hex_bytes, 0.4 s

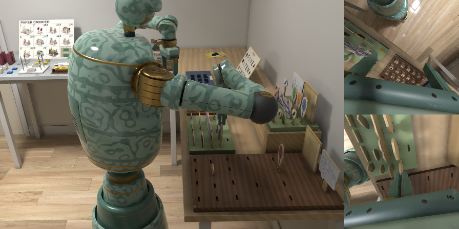R 180 634 1130, 0 100 0, 100 0 0, 5. L -24 528 1419, 0 100 0, -42 0 91, 110. Base. Camera 748, -1 47 88, 100 2 0

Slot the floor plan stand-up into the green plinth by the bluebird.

7C683A5FA800800800EE0800800800800800800000800800800
